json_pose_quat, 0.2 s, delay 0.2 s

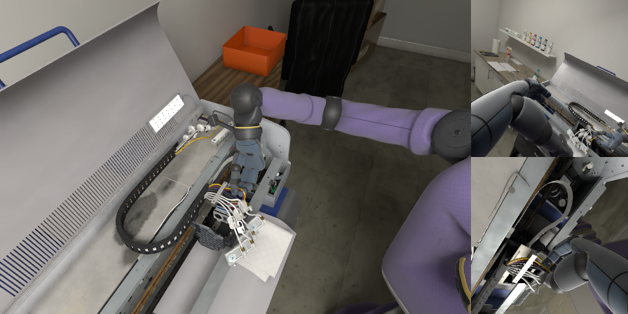R 490 -394 31, 59 69 -41, -56 -1 -83, 2, tips 17 31 105, 26 49 107, 7 49 107. L 395 31 274, 10 -88 -46, -99 -13 4, 83, tips 17 11 104, 26 -92 107, 7 -92 107. Camera 642 16 585, -23 -65 -72, -94 33 0
{"right": {"position": [0.490, -0.394, 0.031], "rotation": [0.538, -0.706, 0.454, -0.074], "gripper": 0.002, "thumb": [0.017, 0.031, 0.105], "index": [0.026, 0.049, 0.107], "middle": [0.007, 0.049, 0.107]}, "left": {"position": [0.395, 0.031, 0.274], "rotation": [0.355, 0.648, -0.556, 0.381], "gripper": 0.083, "thumb": [0.017, 0.011, 0.104], "index": [0.026, -0.092, 0.107], "middle": [0.007, -0.092, 0.107]}}

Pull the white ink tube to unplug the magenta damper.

{"right": {"position": [0.490, -0.392, 0.034], "rotation": [0.537, -0.712, 0.442, -0.095], "gripper": 0.011, "thumb": [0.017, 0.023, 0.105], "index": [0.026, 0.053, 0.104], "middle": [0.007, 0.053, 0.104]}, "left": {"rotation": [0.355, 0.647, -0.556, 0.382]}}
